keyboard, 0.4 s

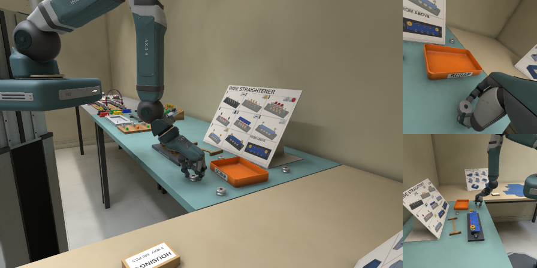R -25 313 738, 5 97 23, 90 5 -43, 15, tips 15 26 124, 15 67 125, 6 45 62. Base. Camera 331, 0 24 97, 100 0 0

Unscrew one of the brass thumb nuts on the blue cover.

> r5 z10 thumb 0 -6 0 index 0 6 0 middle 0 -1 8
